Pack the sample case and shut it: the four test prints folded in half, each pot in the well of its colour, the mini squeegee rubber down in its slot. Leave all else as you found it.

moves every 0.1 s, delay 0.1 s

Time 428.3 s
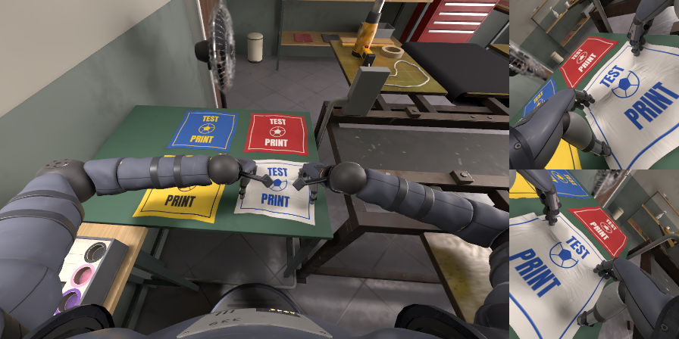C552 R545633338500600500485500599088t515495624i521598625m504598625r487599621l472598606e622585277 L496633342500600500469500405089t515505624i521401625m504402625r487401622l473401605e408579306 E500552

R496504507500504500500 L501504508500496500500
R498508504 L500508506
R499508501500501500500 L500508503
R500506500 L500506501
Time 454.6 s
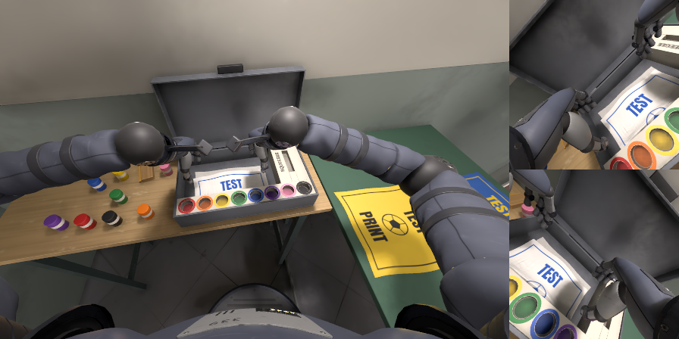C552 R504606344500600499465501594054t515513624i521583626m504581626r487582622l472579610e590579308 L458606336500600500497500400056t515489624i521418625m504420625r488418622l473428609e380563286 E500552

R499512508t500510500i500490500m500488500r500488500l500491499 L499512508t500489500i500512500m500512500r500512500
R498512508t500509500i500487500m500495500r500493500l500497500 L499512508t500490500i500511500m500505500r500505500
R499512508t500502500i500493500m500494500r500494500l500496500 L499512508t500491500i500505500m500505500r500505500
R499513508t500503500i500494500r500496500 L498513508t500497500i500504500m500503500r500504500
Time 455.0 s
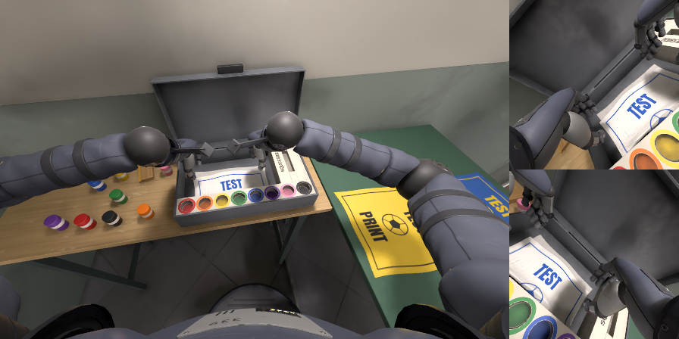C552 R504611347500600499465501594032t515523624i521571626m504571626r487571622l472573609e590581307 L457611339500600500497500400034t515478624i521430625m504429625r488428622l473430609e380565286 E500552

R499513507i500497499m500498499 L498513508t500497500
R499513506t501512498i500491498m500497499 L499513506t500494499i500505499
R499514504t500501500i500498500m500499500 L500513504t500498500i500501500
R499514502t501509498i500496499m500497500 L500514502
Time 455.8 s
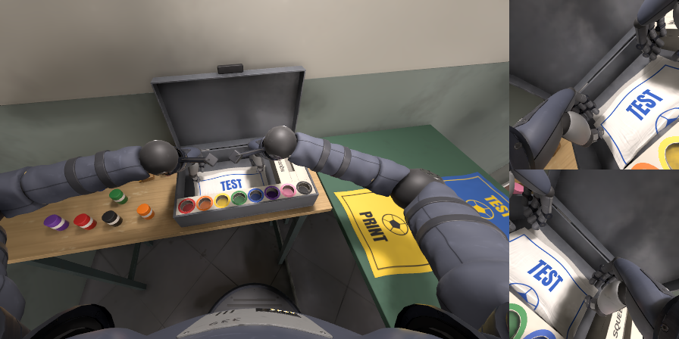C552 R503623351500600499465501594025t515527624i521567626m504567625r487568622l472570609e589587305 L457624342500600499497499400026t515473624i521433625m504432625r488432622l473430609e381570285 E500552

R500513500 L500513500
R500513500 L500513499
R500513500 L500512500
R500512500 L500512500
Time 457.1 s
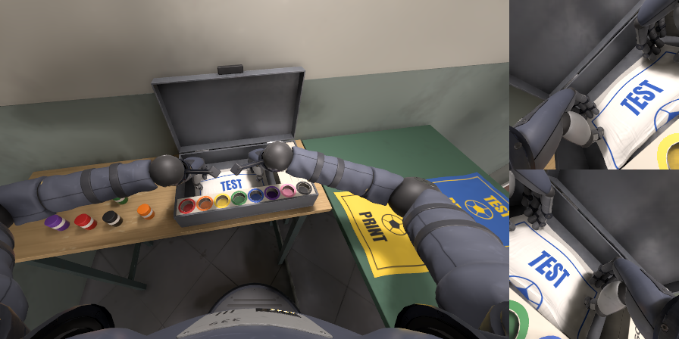C552 R503633351500600500465500594026t515526625i521567625m504567625r487568622l472570609e589591303 L457633343500600500497500400026t515474624i521434625m504433625r488432622l473430609e382575285 E500552

R500501505i500501500 L499502507
R499501507t501501500 L498502508m500499501
R499501507 L498502507
R499501506i501502500 L498502507i500498501
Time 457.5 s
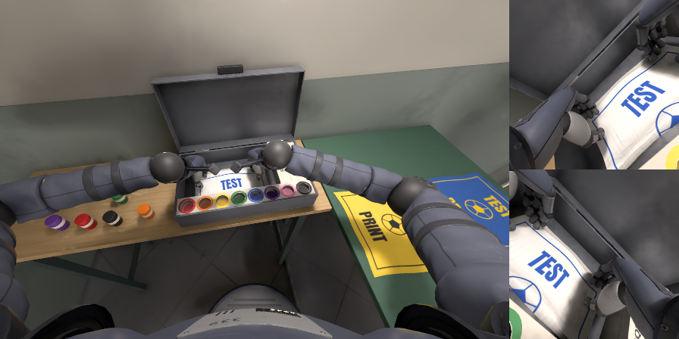C552 R503633353500600500465500594026t515525625i521566625m504567625r487568622l472570609e588591303 L456633345500600500497500400027t515475625i521434625m505434625r488432622l473430609e382574286 E500552

R499501506 L498502508t500498500i500497501m499498501
R499501506i500503500m500501501 L498502508
R499501506t500501499 L498502507t500497500
R499501505 L499502506t500497499m500497501
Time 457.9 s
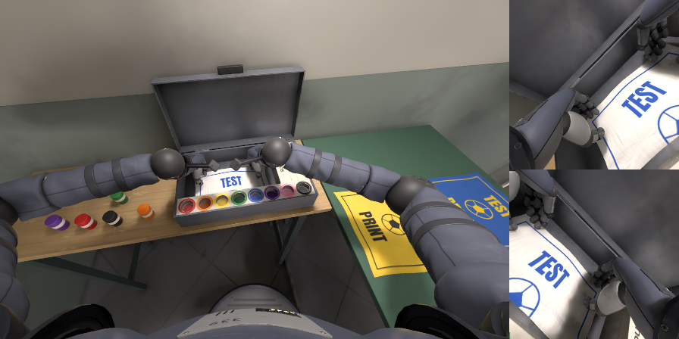C552 R502633355500600500465500594026t515526625i521568625m504567625r487568622l472570609e587590304 L456633348501600500497500400026t515474625i521434625m504434625r488432622l473430609e383574287 E500552

R500502504 L499502505i500496500
Ri500501501
R500501501t500502500m500499500r500495500l500495500 L499502502
Rt500507499i500498500m500498500
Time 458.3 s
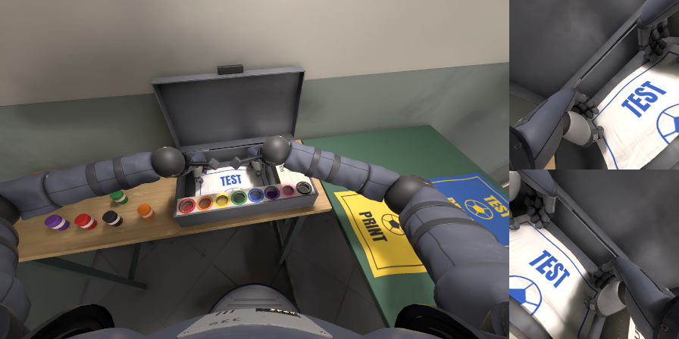C552 R502633356500600500465500594025t515527624i521568625m504566625r487567622l472569609e587590304 L456633349500600500497500400025t515472624i521432625m504433625r488432622l473430609e383574287 E500552

Rt501512498i500495499m500497499r500495500l501495500 Lt500501501
Rt500508498i500496499m500497499r500497500l501497500 Lt500502501m500497501
Rt499494501i500501500m500503500r500505500l500504500 Li500499501m500496501
Rt499490502i500503501
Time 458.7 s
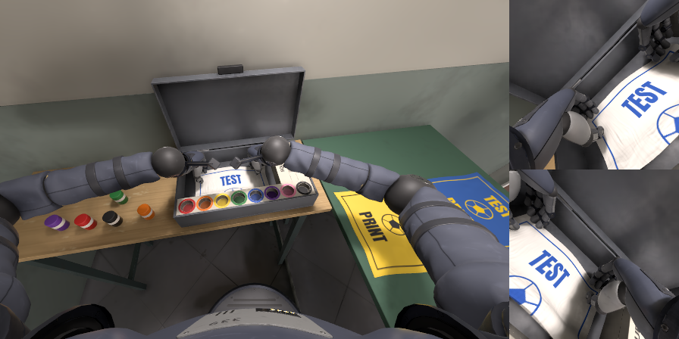C552 R502633356500600500465500594014t516535622i521565625m504564624r487563622l473565609e587590304 L456633349500600500497500400026t515473625i521431625m504433625r488432622l473430609e383574287 E500552

R500501500i500504501r500505500 Lt500502500
Rm500502501
Ri500504501
R500500501 Li500499500
R500498501 L500499500i500499500m499499501
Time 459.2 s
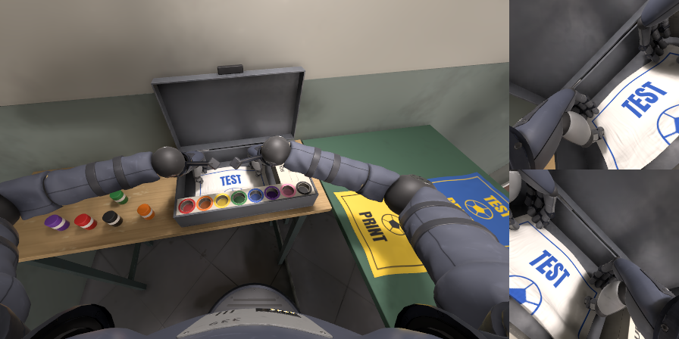C552 R502633356500600500465500594025t515527624i521567625m504567625r487568622l472569609e587590304 L456633350501600500497500400027t515474624i521432626m504431625r488432622l473430609e383574287 E500552

R500494501 L500495499i501500500
R500489501 L500490499i500501500
R500485500i500499500 L500485498m500502499
R500481499i500498499 L501481496t500499500m501502499
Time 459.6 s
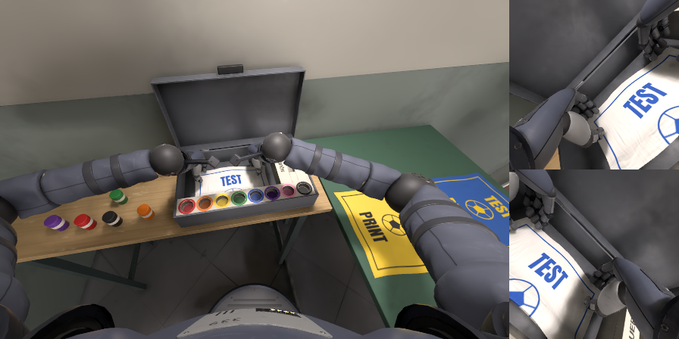C552 R502629356500600500465500594027t515526624i521569626m504568626r487568622l472569609e587589305 L456629349500600500497500400028t515474624i521432626m503431626r488432622l473430609e383573286 E500552

R501479498t500494500i500504499m500505500r500506500l500506500 L501479495t500505500i500495500m501496499r500494500l500494500e498489502
R501478496t500486500i500513500m500514500r500514500l501514500 L501478495t500514500i500486500m501487500r500486500l500486500
R501477494t500478500i500521500m500516500r500521500l499521499 L500477494t500522500i500479500m500480500r500478500l500479499
R501476492t500474500i500525500m500520501r500520500l500523496e503487505 L501475492t500526500i500475500m500476500r500479501l500477496
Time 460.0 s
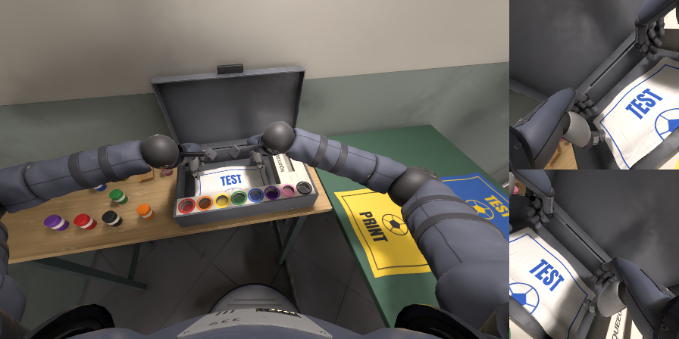C552 R503619354500600500465500594050t515514625i521580626m504579626r487581622l472583610e588585306 L456619346500600500497500400051t515486625i521420626m504420626r487419622l472416610e381568287 E500552

R502473490m500519500r500517499 L503473490m500481500r500483499
R506472488m500514499r500511499l501508497 L506472489i500490499r500489499
R511473486500501500500 L511474489500501500500
R520479484500504500500i500501500 L520479490500504500500r500498500
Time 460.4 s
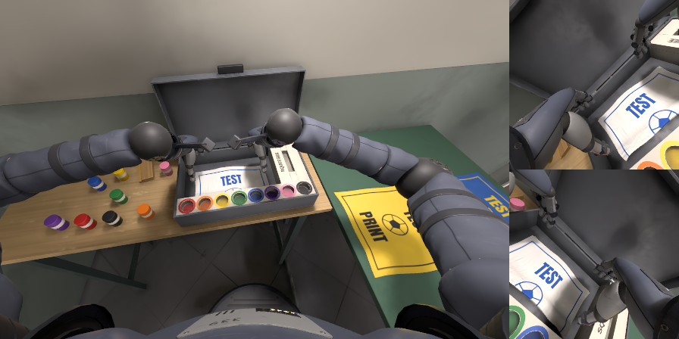C552 R505608349500600500465500594088t515495624i521598625m504598625r487598621l472598606e591580308 L459608342501600500497500400088t515505625i521402625m504401626r487401621l472401605e382564288 E500552

R528484482500507500500 L527484492500507500500
R532490482499508500500 L531489493500508501500e519495521
R532493482499507500500 L531492494500507501500
R528494485500506500500 L527494495500506500500
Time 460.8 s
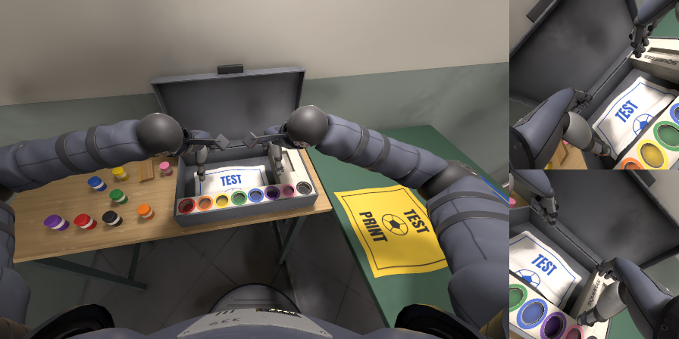C552 R518603341500600500475500597088t515495624i521599625m504599625r487599621l473598606e601578303 L471603339500600500486500401089t515505625i521401625m504401626r487401622l472401605e388563296 E500552

R522495488500505500500 L521495496499505499500
R515497491 L515496497
R510498494499502499500 L510497498500502500500
R505499497 L506499499
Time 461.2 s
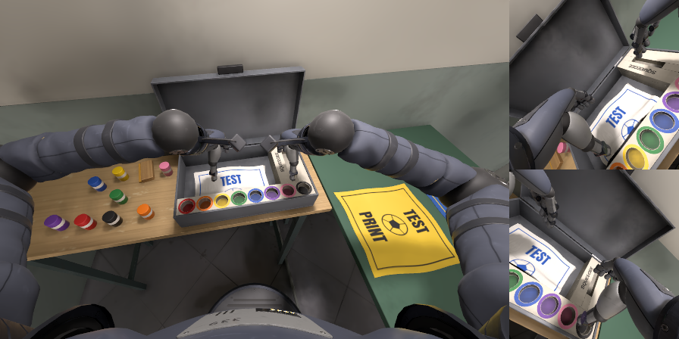C552 R526601337500600500481500598088t515495624i521599625m504599625r487599621l473598606e607577299 L478601337500600500481500402089t515505625i521401625m504401626r487401622l472401605e393563301 E500552

hold
R500499500500500500500
hold
B500500499
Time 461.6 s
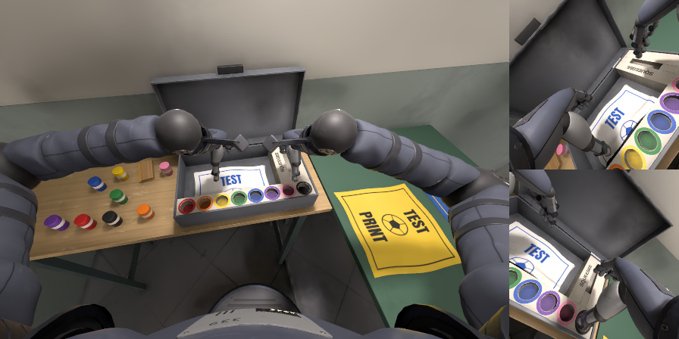C552 R526601337500600500481500598088t515495624i521599625m504599625r487599621l473598606e607577299 L479601337500600500481500402089t515505625i521401625m504401626r487401622l472401605e394563301 E500552

B500500494
B500500485
B500500475
B500500465
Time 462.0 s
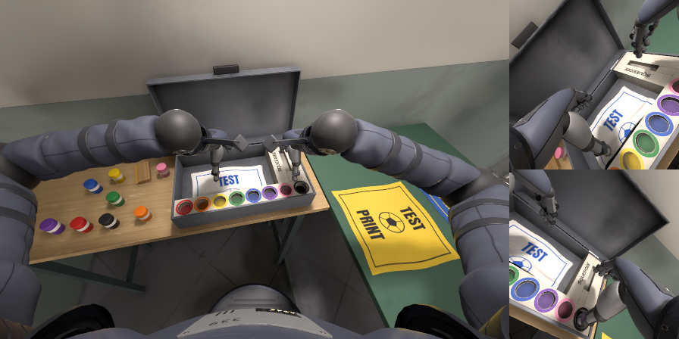C552 R526601337500600500481500598088t515495624i521599625m504599625r487599621l473598606e606577300 L479601337500600500481500402089t515505625i521401625m504401626r487401622l472401605e393563300 E500552

B500500457
R501500499 B500500449
R501500499 L501500500 B500500443
B500500436
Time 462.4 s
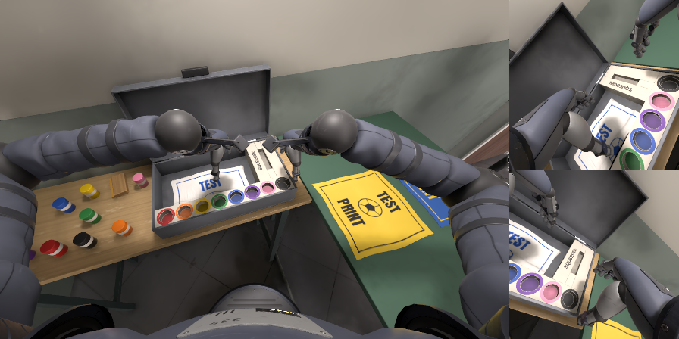C552 R526601337500600500481500598088t515495624i521599625m504599625r487599621l473598606e607577298 L479601337500600500481500402089t515505625i521401625m504401626r487401622l472401605e394563301 E500552

R501500500 B500500431
L501499500500501500500 B500500426
B500500422
B500500419
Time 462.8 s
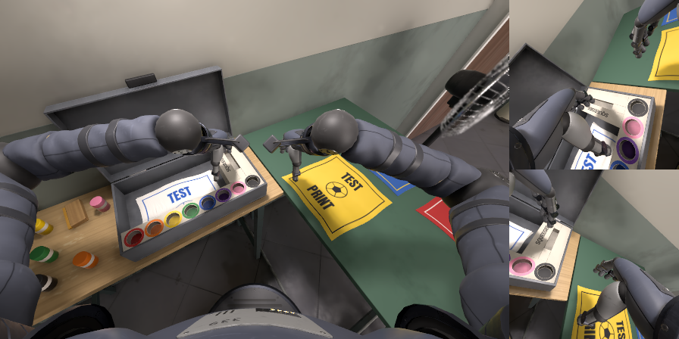C552 R526601337500600500481500598088t515495624i521599625m504599625r487599621l473598606e607577298 L479601337500600500480500402089t515505625i521401625m504401626r487401622l472401605e394563301 E500552

L501500499 B500500418
B500500418
B500500419
B500500421
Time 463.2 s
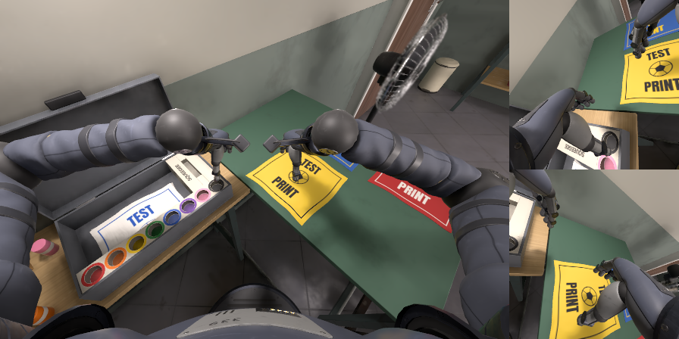C552 R526601337500600500481500598088t515495624i521599625m504599625r487599621l473598606e607577298 L479601337500600500480500402089t515505625i521401625m504401626r487401622l472401605e394563301 E500552

B500500424
B500500428
B500500433
L499500500 B500500439
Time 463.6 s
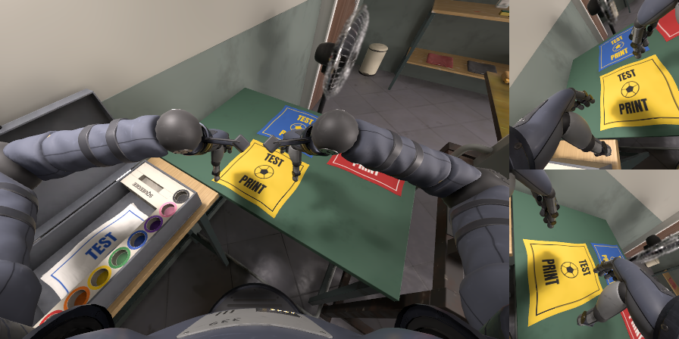C552 R526601337500600500481500598088t515495624i521599625m504599625r487599621l473598606e605577301 L479601337500600500480500402089t515505625i521401625m504401626r487401622l472401605e392563298 E500552

B500500446
B500500454
R499500500 B500500462
L499500499 B500500471
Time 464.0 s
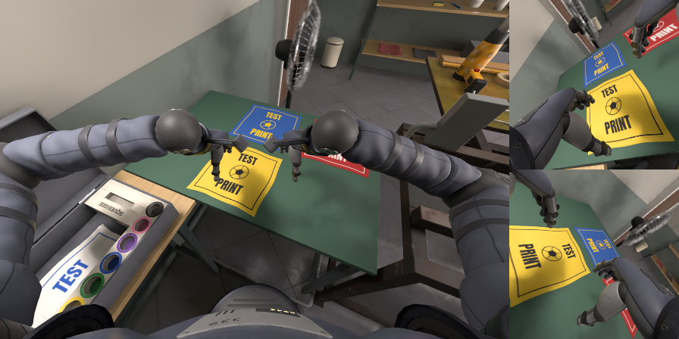C552 R526601337500600500481500598088t515495624i521599625m504599625r487599621l473598606e607577298 L479601337500600500480500402089t515505625i521401625m504401626r487401622l472401605e394563301 E500552

B500500480
L498500500 B500500489
R498500500 L498500500500499500500
hold
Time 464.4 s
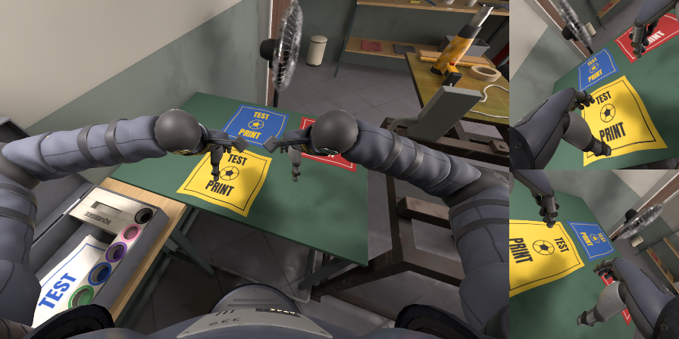C552 R526601337500600500481500598088t515495624i521599625m504599625r487599621l473598606e607577298 L479601337500600500480500402089t515505625i521401625m504401626r487401622l472401605e394563301 E500552

hold
hold
hold
R497502501500501500500 L497502504500501500500
R492504503500503500500 L493504508500503500500
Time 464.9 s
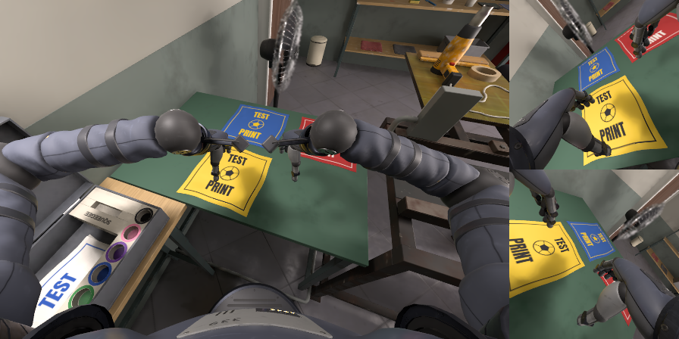C552 R526601337500600500481500598088t515495624i521599625m504599625r487599621l473598606e607577299 L479601337500600500481500402089t515505625i521401625m504401626r487401622l472401605e394563301 E500552

R487507505500505500500 L488507513500505500500
R483509507500507500500 L485509517500507500500
R480512508500508500500 L481512522500508500500
R476514509500509500500 L479514525500509500500
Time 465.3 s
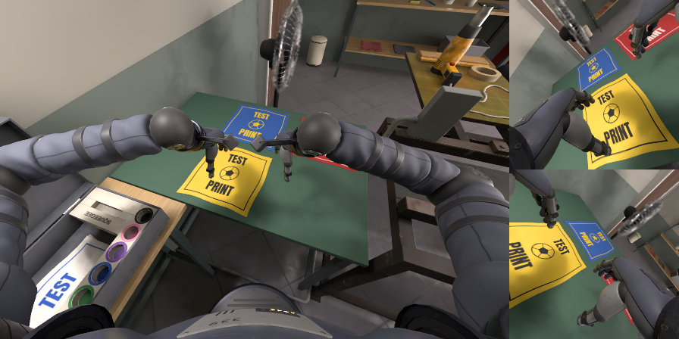C552 R521604339500600500488500599088t515495624i521599625m504599625r487599621l473598606e601580302 L474604342500600499474499403089t515505625i521401625m504401626r487401622l472401605e390564297 E500552

R474515510501510500500 L477515526501510499500
R475515510501511500500 L477515527501511499500
R475516510500511500500 L477515527500511500500
R476518509500511500500 L479517525500511500500
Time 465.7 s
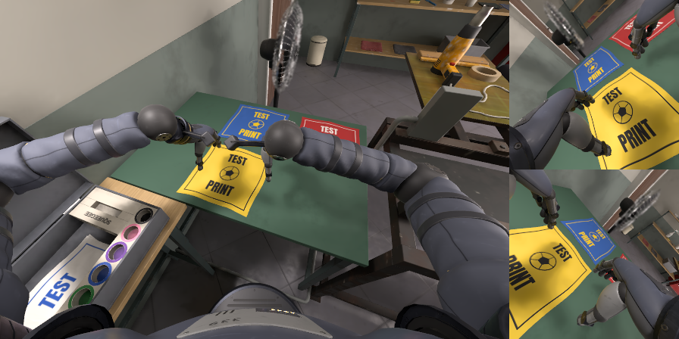C552 R509611344500600500505500600088t515495624i521599625m504599625r487599621l473598606e584585308 L464611355500600500458500409089t515505625i521401625m504401626r487401622l472401605e384565291 E500552

R479522508500509500500 L481521522501509500500
R483525507501506500500e480508501 L484525518501506500500
R490529504501503500500e491509498 L491529511500503500500
R497531501e498511494 L498531504e503509500
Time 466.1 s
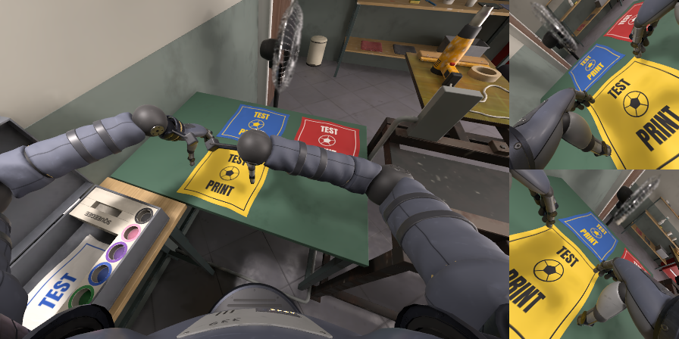C552 R501621347500600500517500599088t515495624i521599625m504599625r487599621l473598606e575589309 L456621364500600500448500415089t515505625i521401625m504401626r487401622l472401605e384569290 E500552

R501529500 L501530500e502509499
R501526500 L500526499501500500500e502509499
R500520500 L500520499
R500513500 L500512500
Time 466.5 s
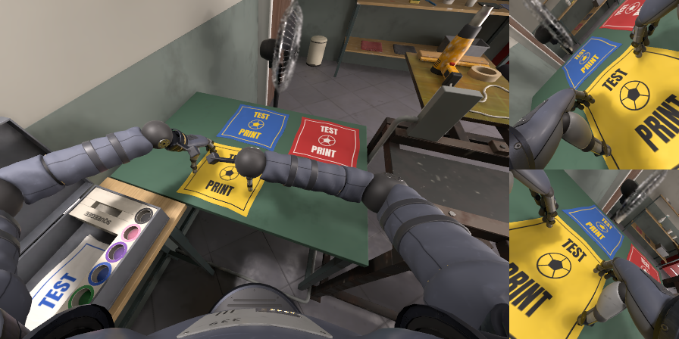C552 R500633348500600500517500599088t515495624i521599625m504599625r487599621l473598606e575594306 L456633364500600500447500415089t515505625i521401625m504401626r487401622l472401605e385572290 E500552

R500507500 L500507500
R501504500 L500504499
L500503499
hold
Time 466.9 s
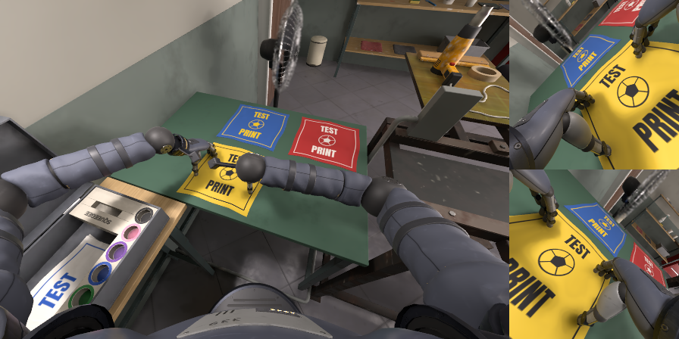C552 R500635348500600501517499599088t515495624i521599625m504599625r487599621l473598606e575594306 L456635365500600501447501415089t515505625i521401625m504401625r487401622l472401605e385573290 E500552

Lm500501500
hold
Rt500504500i500496500m500495501r500495500l500496502 Lt500497500i500505500m500504500r500504500l500503502
Rt500512500i500488500m500487501r500487500l500489503 Lt500489500i500513500m500512500r500512500l500510504
Rr500487500l500489503 Lr500512500
Rt500513500i500489500m500499500r500487500l500491501 Lt500489500i500512500m500512500r500512500l500508502
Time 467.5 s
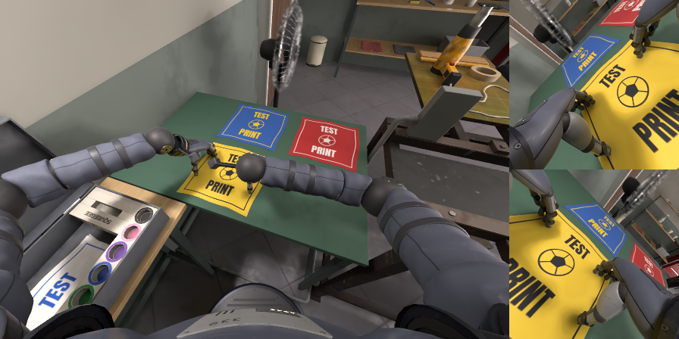C552 R500635348500600501517499599083t515497624i521594626m504598625r487594621l473593608e575594306 L456635365500600501447501415083t515503624i521407625m504402625r487406622l472405607e385573290 E500552

Rt500513500i500489500m500504500r500495500l500494500 Lt500489500i500506500m500512500r500511500l500506501
R500503499t500512500i500495500r500495500l500494500 Lt500489500i500505500m500512500r500505500l500505500
Rt500501500i500495500r500496500 Lt501490500i500505500m500511500r500504500l500504500
Rt501508500m500496500r500500501l500502500 Lt501487499i500508499m500503499r500502500l500505500
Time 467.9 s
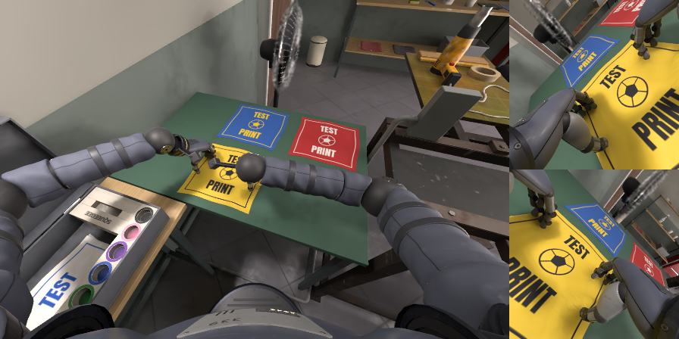C552 R500635348500600501517499599066t515507624i521580626m504596625r487582621l473582609e575594306 L456635365500600501447501415061t514492624i521418625m504414625r487420622l472415610e385573290 E500552

Rt501522498i500490499m500491500r500502500 Lt502473496i500516498m500506499r500504500l500505500
Rt503537494i500483497m500488500r500502500 Lt503462490i499521496m500511498r500505500l500506500
Rt503539491i500481496m500486499r500498500l500499500 Lt503465490i499518496m500512498r500506500l500506500
Rt503530490i499483496m500485498r500492500l500493500 Lt501485495i500511498m500511499r500509500l500509500
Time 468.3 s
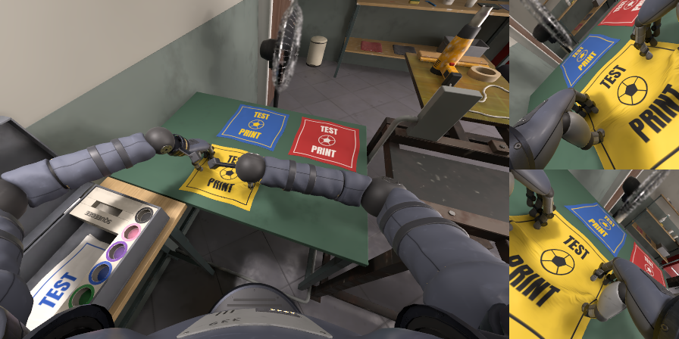C552 R500635348500600501517499599032t516531622i521567624m504589625r487582622l473584609e575594306 L456635365500600500447500415016t516461619i520438623m504423624r488424622l472423609e385573290 E500552

Rt501510497i500490498m500485499r500489500l500489500 Lt499505503i500502501m500508500r500510500l500510500
Rt499495504i500497501r500489500l500489500 Lt499511505i500500502m500505501r500509500l500509500
Rt499490505i500499501m500494500r500492500l500492500 Lt499511505m500504501r500507500l500507500
Rt498490504i500499501m500495500r500493500l500493500 Lt499508503r500505500l500505500
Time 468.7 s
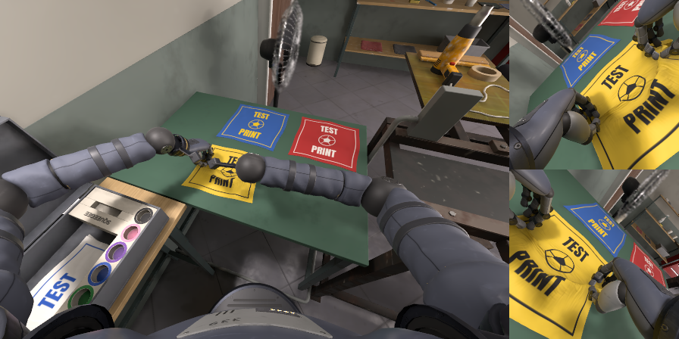C552 R500636348500600501517499599008t517545618i521559623m504578624r487572622l472573609e575594305 L456635365500600501447501415008t516459620i520442623m504430624r488434622l472433610e385573290 E500552

Rt499492503r500495500l500495500 Lt499519503i501483502m500494501r500487500l500489500
Rt499493502i500502501m500497500r500496500 Lt499519503i501481502m500490501l501486500
Rt499494502l500498500 Lt500515502m500488501l500488500
Ri500503501m500498500r500498500 Lt500510501i500487501m500490501r500494500l500493499
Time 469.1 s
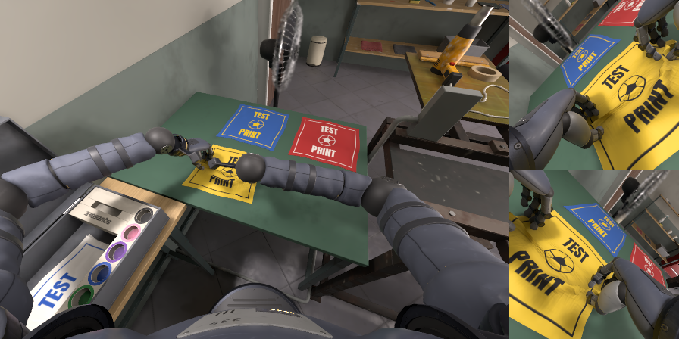C552 R500635348500600501517499599016t516535622i521558624m504576625r487565622l472566609e575594306 L456635365500600501447501415035t515478624i521429625m504425625r487426622l473425610e385573290 E500552

Rt500495501 Lt500509500i500491500m500493500r500497500
Li500492500
Rt499494501 Lt500508500i500493500
Ri500503501 Lm499499501
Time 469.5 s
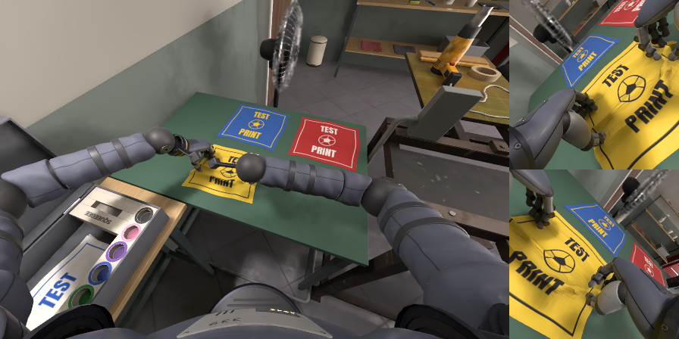C552 R500635348500600501517499599019t516533623i521558624m504575625r487564622l472565609e575594306 L456635365500600501447501415048t515483624i521422625m504419625r487422622l472420609e385573290 E500552

Li500496500
Lm499501501
Li501500500m500501501
Rt500503500i500499500m500497500 Lt501502500i500504500m500501501
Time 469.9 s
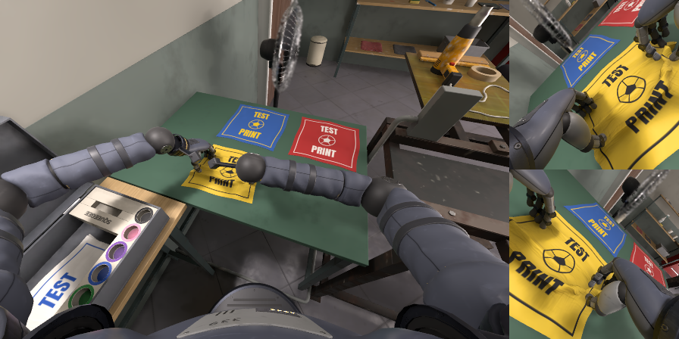C552 R500635348500600501517499599020t516532623i521558624m504575625r487564622l472565609e575594306 L456635365500600501447501415054t515487624i521417625m504420625r487422622l472420609e385573290 E500552

Rt501514496i500494498m500494499 Lt501501500i500505500m500501501
Rt503526490i500487496m500490498 Lm500502500
Rt503529487i499486495m500489498r500499500l500499500 Lt500499500
Ri499487495m500491498r500498500l500498500 Lt500498500
